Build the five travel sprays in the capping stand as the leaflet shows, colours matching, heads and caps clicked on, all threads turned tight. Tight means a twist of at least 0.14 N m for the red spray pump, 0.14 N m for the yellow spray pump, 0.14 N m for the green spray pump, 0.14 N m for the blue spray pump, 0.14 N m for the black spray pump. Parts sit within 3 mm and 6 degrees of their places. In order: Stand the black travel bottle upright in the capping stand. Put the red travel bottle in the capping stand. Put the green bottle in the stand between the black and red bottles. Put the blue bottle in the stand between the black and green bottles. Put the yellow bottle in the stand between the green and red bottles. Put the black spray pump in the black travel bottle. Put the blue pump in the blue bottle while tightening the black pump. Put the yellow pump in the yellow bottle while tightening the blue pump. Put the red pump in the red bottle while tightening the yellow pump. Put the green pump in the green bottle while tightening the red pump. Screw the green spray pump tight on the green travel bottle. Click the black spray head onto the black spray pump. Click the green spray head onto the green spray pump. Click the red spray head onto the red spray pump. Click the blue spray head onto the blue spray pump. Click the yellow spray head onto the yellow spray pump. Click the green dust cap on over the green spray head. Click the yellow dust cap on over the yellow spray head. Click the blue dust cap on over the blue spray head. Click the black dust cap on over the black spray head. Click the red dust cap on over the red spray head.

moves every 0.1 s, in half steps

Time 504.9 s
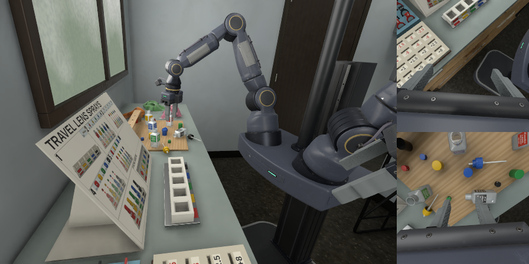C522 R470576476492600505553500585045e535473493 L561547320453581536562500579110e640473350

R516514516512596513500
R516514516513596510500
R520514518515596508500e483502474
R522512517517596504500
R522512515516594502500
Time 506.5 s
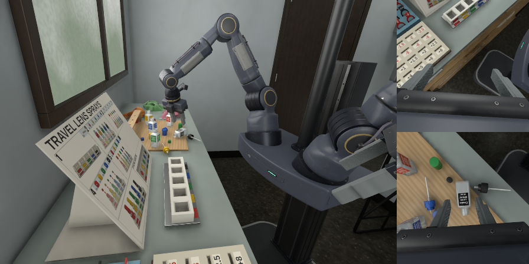C522 R479583483518594530585501448045e525476479 L561547320453581536562500579110e640473350

R502548500498500498500
R502562502
R500558502
R502546502
R502532500
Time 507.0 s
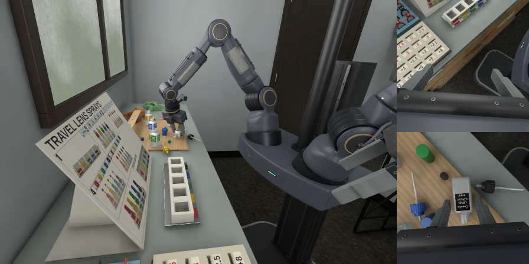C522 R479597483519594530585499448045e517481475 L560547320453581536562500579110e640473350

R502516500
hold
hold
R502498502500500500479
hold
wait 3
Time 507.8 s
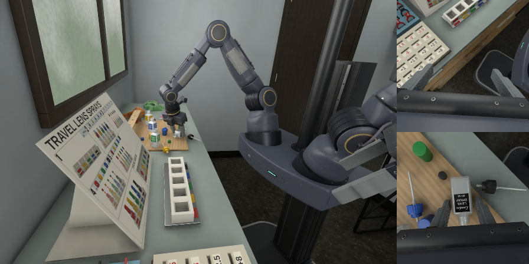C522 R479598483519594530585499448045e516482475 L560547320453581536562500579110e640473350

hold
hold
hold
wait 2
R500468502
R500438498498498502500e537472523
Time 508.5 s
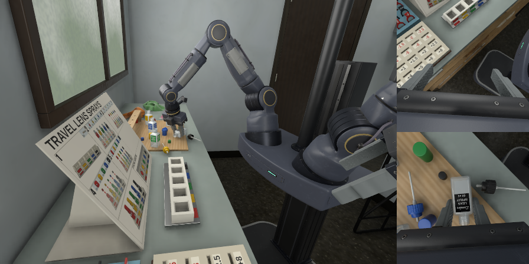C522 R479597483519593530585499448033e517481475 L560547320453581536562500579110e640473350

R499420476487494508500
R500426454473488513500
R501448427460480521500
R501472409451474524500
R502486401444472523500
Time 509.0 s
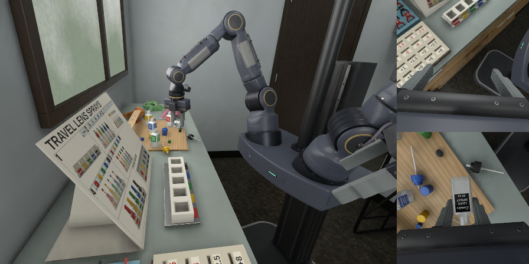C522 R479582468503600506592500460033e533472486 L561547320453581537562500579110e640473350

R502488401442472519500
R503484399438472518500
R503482399438474516500
R506480401439474512500
R507480400439472510500
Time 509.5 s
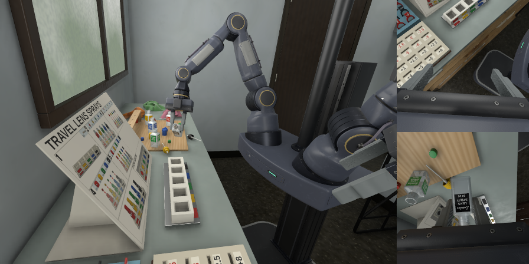C522 R480578442494589455599499484033e535473495 L561547320453581537562500579110e640473350

R510478402436472506500
R510478404436474504500
R508478408437474500500e427568544
R511482410439474498500
R509498424447478497500
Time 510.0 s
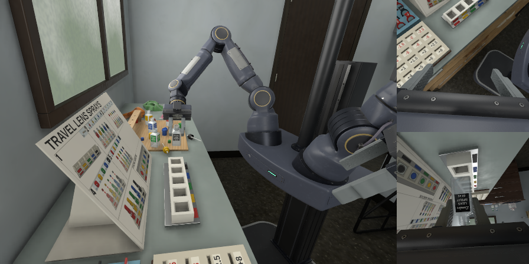C522 R482573417508553416600499509033e520487504 L561547320453581536562500579110e640473350

R509518442459484495500
R506532467473490497500
R504536485486496498500
R503524496
hold
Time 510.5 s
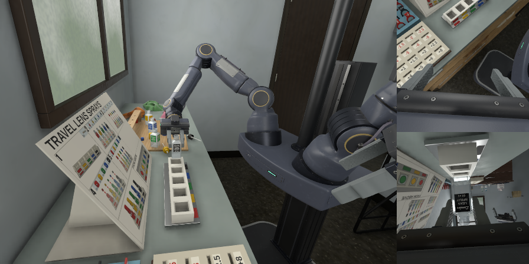C522 R483579409517533407598499517033e507504507 L560547320453581536562500579110e640473350

hold
hold
R502514498502500502500
R499526496
R500532498
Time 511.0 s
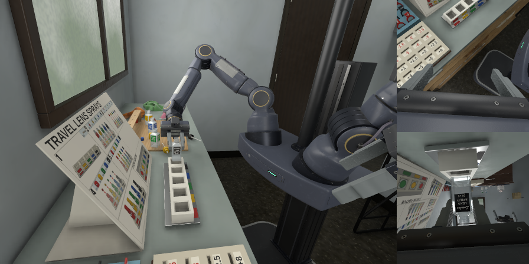C522 R483582408516535408598500517033e506505507 L561547320453581536562500579110e640473350

R500530502
R502530502
R502528500500500500513
R500518500
hold
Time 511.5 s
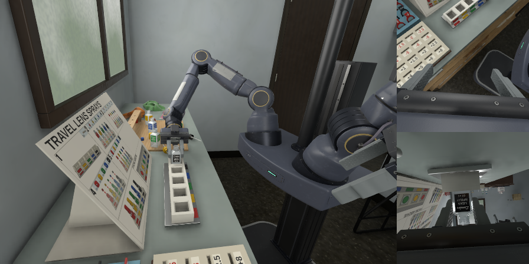C522 R483589408516535408598500517033e503511507 L560547320453581536562500579110e640473350

hold
hold
hold
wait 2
R502470502
R503440506
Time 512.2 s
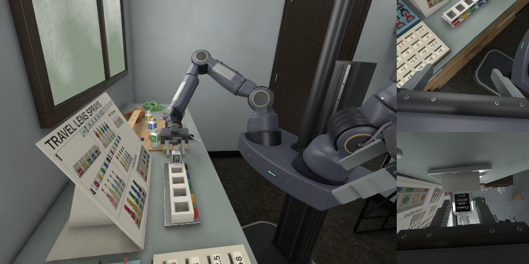C522 R483588408516535408598500517046e503510507 L560547320453581536562500579110e640473350

R501422522506494503500
R498426547515486504500
R491448586527474507500
R485472623538464511500
R480486646542460515500
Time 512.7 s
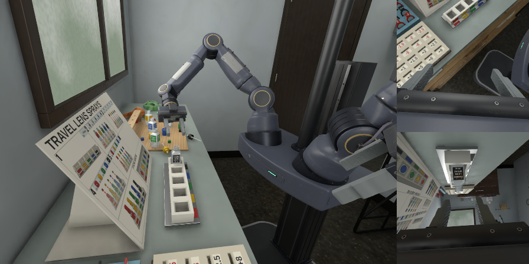C522 R481573425528551419594501533046e515491504 L561547320453581536562500579110e640473350

R481490650542460517500
R479488650541458521500
R478488648539458523500e516488502
R476488648538458527500e519488506
R475488650536458530500
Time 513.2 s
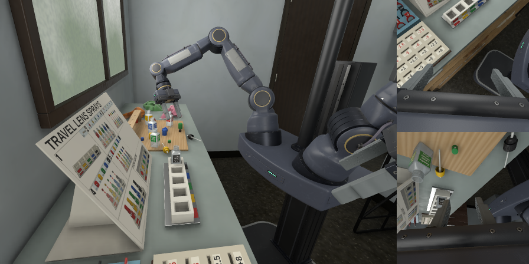C522 R475569462537581454577501564046e521486503 L560547320453581536562500579110e641473350

R473486649532458532500
R471484651531458534500
R468484647529458537500
R468484643527458537500
R469488635523460535500
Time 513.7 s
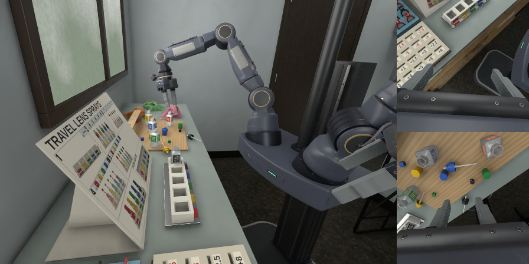C522 R467565500520597489548500588046e529481506 L560547320453581536562500579110e640473350

R473496618516466534500
R479516589511474527500
R487536560508482517500
R492546531505490509500
R498540514503496506500
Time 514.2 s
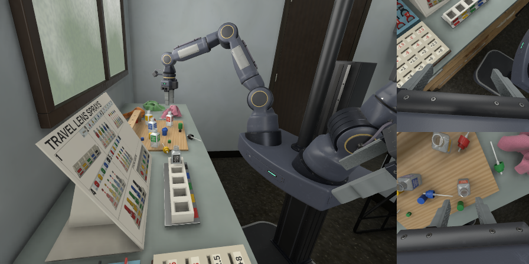C522 R462570521501600500529499596046e532481509 L560546320453581536562500579110e640473350

R501524504
hold
hold
hold
R504526499498500500500
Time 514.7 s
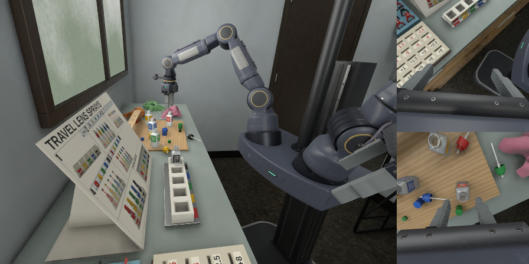C522 R461574521500600501529499596046e532481509 L560547320453581536562500579110e640473350

R504556499e484520516
R504574499
R502568500
R502554500
R502538500
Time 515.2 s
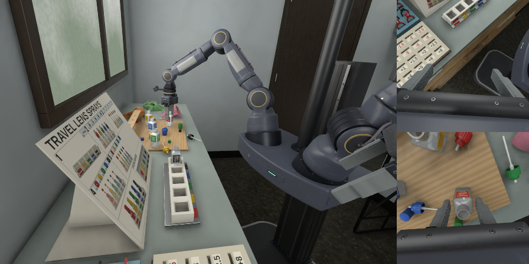C522 R462590521500600500529500596046e526487513 L560546320453581536562500579110e640473350

R502518500
hold
hold
R502498500500500500478
hold
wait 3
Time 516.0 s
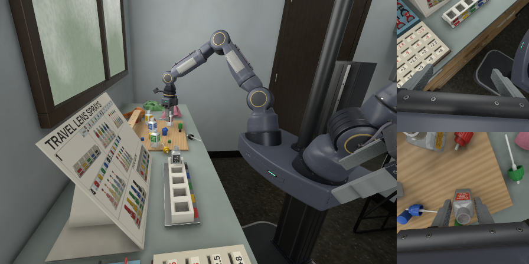C522 R462592521500600500529500596035e525488513 L560547320453581536562500579110e640473350

hold
hold
hold
R502470502
R504440499
R507416491500498500500
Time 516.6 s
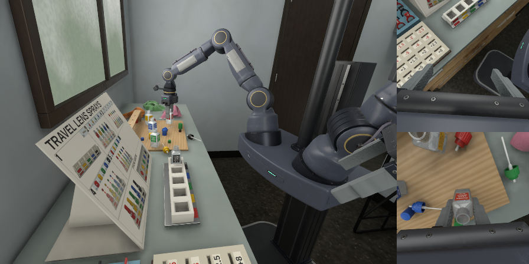C522 R462586521500600500529500596033e528485512 L560546320453581536562500579110e640473350

R515416474
R530436438500494500500
R548468401500492500500
R558490382500490500500
R561494375500490500500
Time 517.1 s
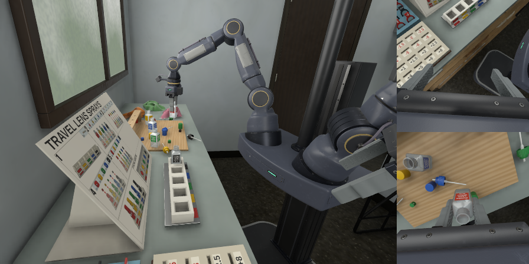C522 R470574503499600500524500597033e538475505 L560547320453581536562500579110e640473350

R561496375498490498500
R559496380498490498500
R561498375498488500500
R559498380500490500500
R559496376500490500500
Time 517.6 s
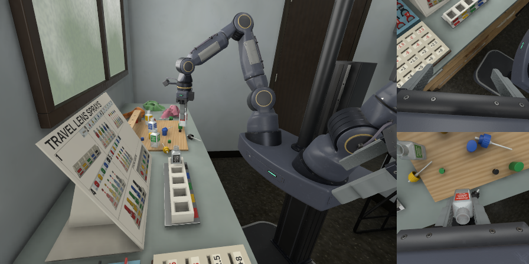C522 R486573470499600500514500599033e544471500 L561547320453581536562500579110e640473350

R559496376500490500500e484500486
R555498374498488498500
R544498371498488498500
R528498369498490500500
R515496363498490500500
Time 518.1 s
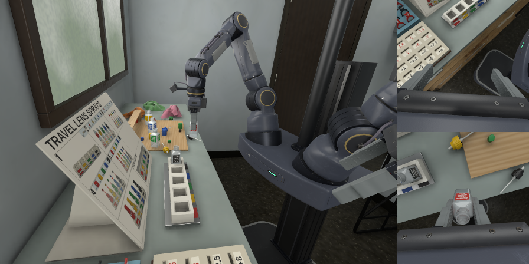C522 R498573437500600500505500600033e535472492 L561547320453581536562500579110e640473350

R501496365498490500500
R493496366498490500500
R493496364498490500500e434538408
R491496366498490500500e443542404
R491498366498490500500e457544397
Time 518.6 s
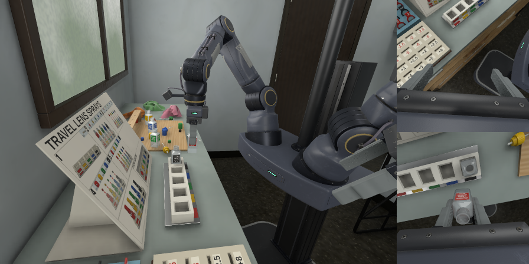C522 R497572402500600500496500600033e518481470 L560547320453581536562500579110e640472350

R491498364498488500500e468548389
R491496366500490502500e478552388
R490496370498490502500
R490500376498490500500
R492506386498490500500
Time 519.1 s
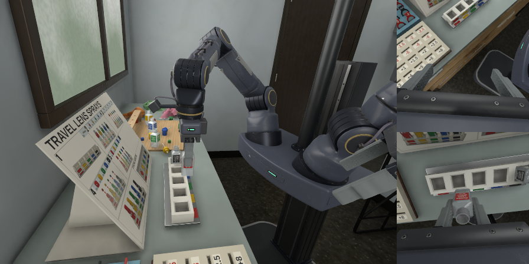C522 R495572367500600500486500599033e513495441 L561547320453581536562500579110e641473350

R493522414
R495536444498496502500
R496542472
R499538490
R500522500
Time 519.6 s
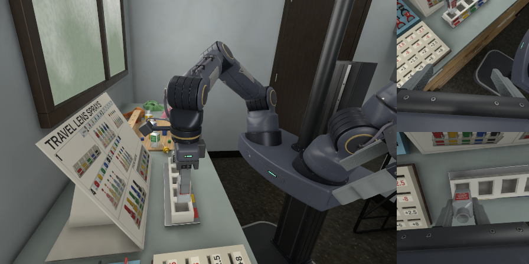C522 R494580352500600500483500599033e514505427 L561547320453581536562500579110e641473350

hold
hold
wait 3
R499498504
hold
hold
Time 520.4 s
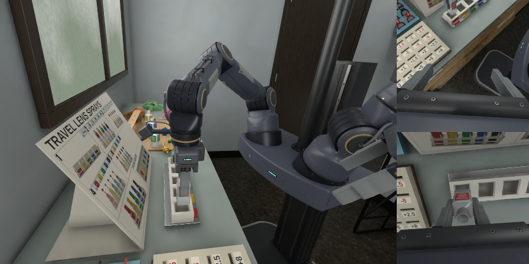C522 R493582353500600500483500599033e514506427 L561547320453581537562500579110e641473350

hold
R500510502
R498522500
R498530502502500498500
R500530502
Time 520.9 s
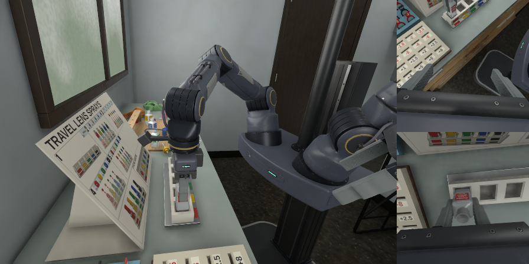C522 R493586353501600501483500599033e513508426 L561547320453581537562500579110e641473350

R502528502
R502528504498500500513
R502518504
hold
hold
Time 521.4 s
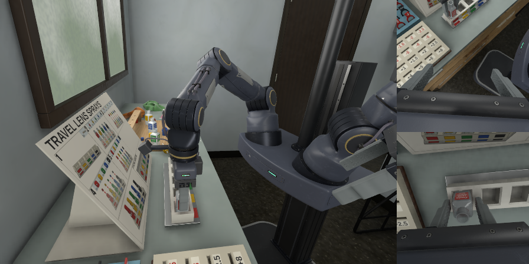C522 R493591353501600500483500599046e512510426 L561547320453581537562500579110e641473350

hold
hold
R500470502e500496502
R499440506e503482510
R493422523500502502500e503466526
R484424546500506500500
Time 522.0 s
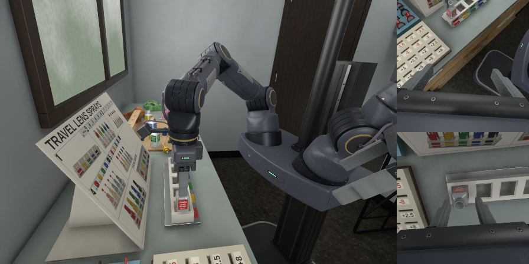C522 R492579355500600500484500599046e513506428 L561547320453581537562500579110e641473350

R470444582500510500500
R458466612500514500500
R452480629500516500500
R454482629500516500500
R454482629502516500500e496466597
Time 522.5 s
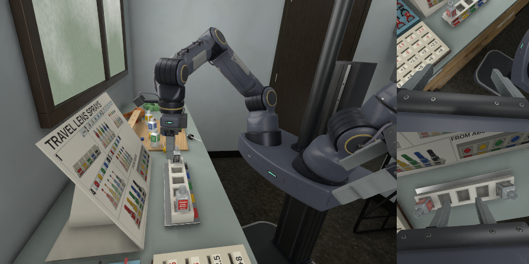C522 R481572384500600500497500600046e510493452 L561547320453581537562500579110e641473350

R454480627502516500500e500472593
R452480627500516500500
R452480629500516500500
R456482627502516500500
R452482631502518500500
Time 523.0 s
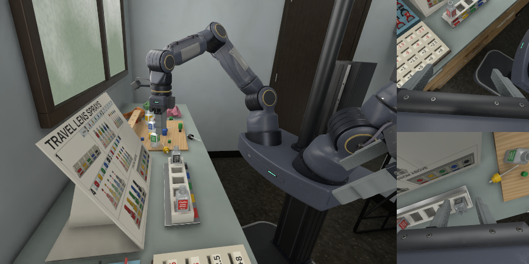C522 R468567417500600500511500599046e513485475 L561547320453581537562500579110e640473350

R454482627500516500500
R452482627500516500500e518494564
R458488616500514500500
R463500602502514500500
R473518576502510500500
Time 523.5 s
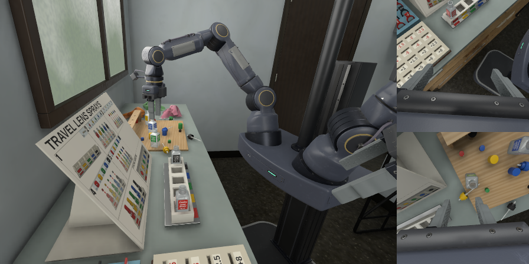C522 R456565446500600500525500597046e518483489 L561547320453581536562500579110e641473350

R482536551500506500500
R493544527
R498540512500502500500
R501524504
hold
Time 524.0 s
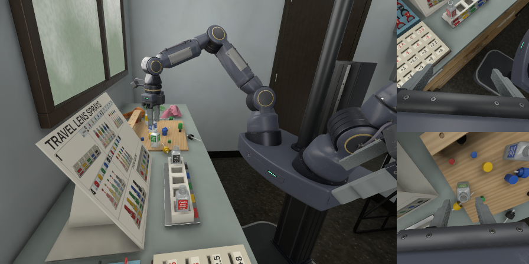C522 R455574451500600500527500596046e515486492 L560547320453581536562500579110e641473350

hold
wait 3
R502498498
hold
hold
hold
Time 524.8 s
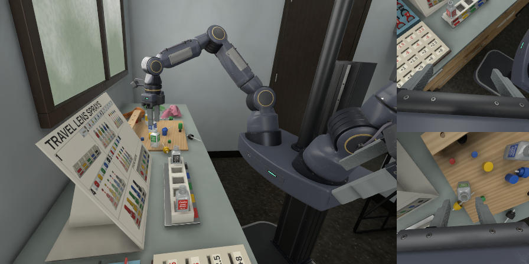C522 R455574451500600500527500596046e515486491 L560547320453581536562500579110e641473350

R504526503
R507556505
R506572503
R504568501
R502554502e478524501
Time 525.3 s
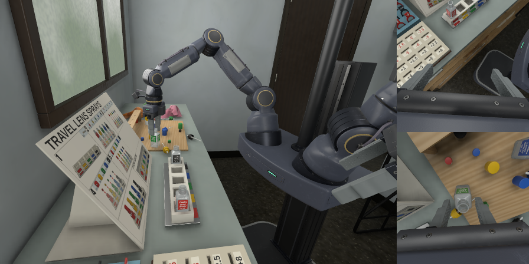C522 R456587451500600500527500596046e511490491 L560547320453581536562500579110e641473350

R502538502e484518502
R502518500e492510501
hold
hold
R500498502500500500478
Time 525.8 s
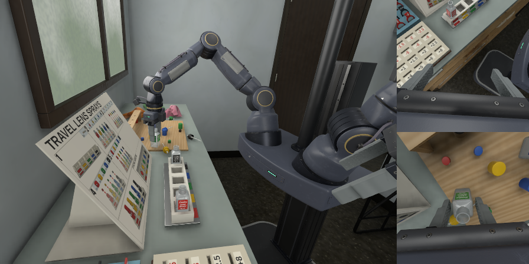C522 R456592451500600500527500596046e509492491 L560547320453581536562500579110e641473350

hold
hold
hold
hold
hold
R502470500
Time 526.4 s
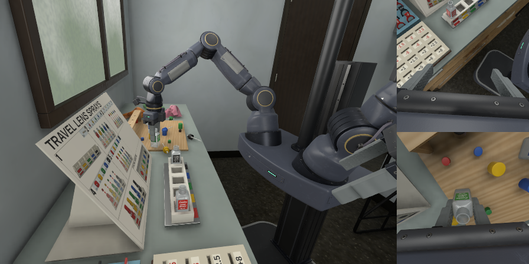C522 R456592451500600500527500596033e509492491 L560547320453581536562500579110e641473350

R502438500
R503412496500498502500
R509404489500496500500
R520400463500490500500
R530404438500486500500
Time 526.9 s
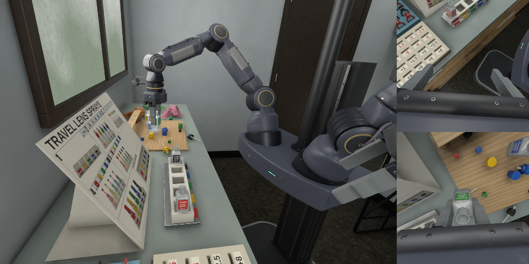C522 R458569446500600500522500598033e517484491 L560547320453581536562500579110e641473350

R545432408502482500500
R554462386500480500500e495496460
R559486376500478500500
R557496378500480500500
R559500374500480500500
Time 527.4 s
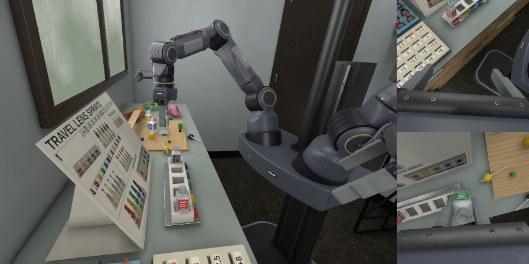C522 R472562416500600501504499600033e517483479 L560547320453581536562500579110e641473350

R559500376498480500500
R561506373498480498500
R558514382498480500500e480526420
R548538399500482500500
R537560425500484500500
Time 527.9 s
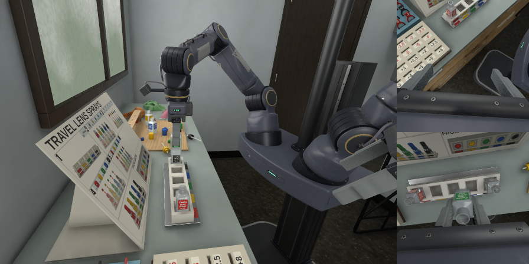C522 R486567386500600501487499599033e512488459 L561547320453581536562500579110e641473350

R522568455498490500500
R513562476498494500500
R505552493
R502542500
R500524502
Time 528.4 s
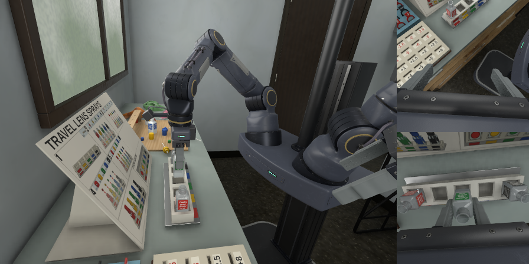C522 R488582381500600501483499599033e509494451 L561547320453581537562500579110e641473350

hold
hold
R502498504
hold
R500500502
R500510502498498500500
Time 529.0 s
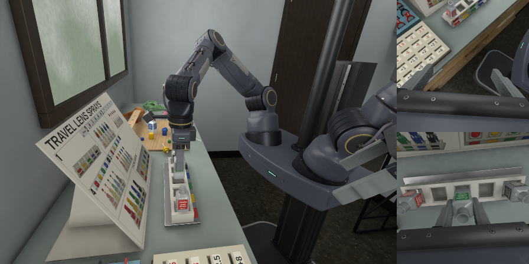C522 R488582381500600501483499599033e509494451 L561547320453581537562500579110e641473350

R500522502
R502528504
R502528504
R501528504
R500528502500500500513
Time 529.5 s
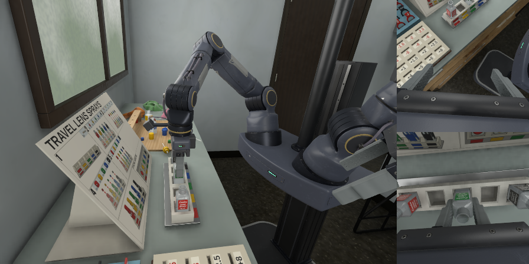C522 R488589381500600500482500598033e507497450 L561547320453581537562500579110e641473350

R500518502
R502506502
hold
hold
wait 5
R501498504
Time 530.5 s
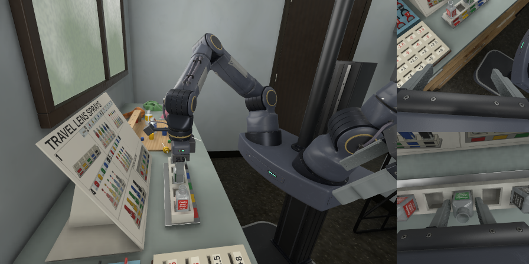C522 R488591381500600500482500598046e507498449 L561547320453581537562500579110e641473350

hold
hold
hold
R501468504e502492512
R499438508
R490422530500504500500
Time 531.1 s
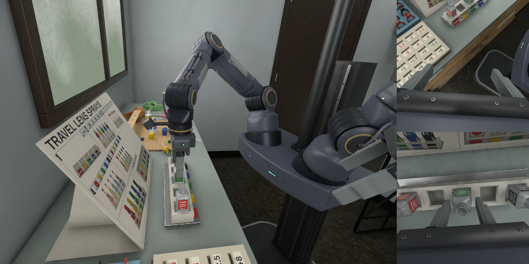C522 R488585382500600500482500598046e508496452 L561547320453581537562500579110e641473350

R479426557500510500500
R463444593500516500500
R453468621500518500500
R446482634500520500500e514478593
R445484636500522500500e516482591
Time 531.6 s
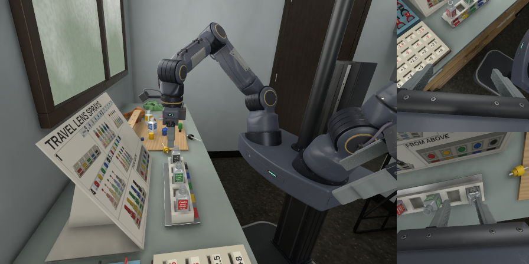C522 R478573406500600499496501600046e512486471 L561547320453581537562500579110e640473350

R447484636500522500500
R449482636500522500500
R446482634502522500500
R446482634502522498500
R446484634500520500500
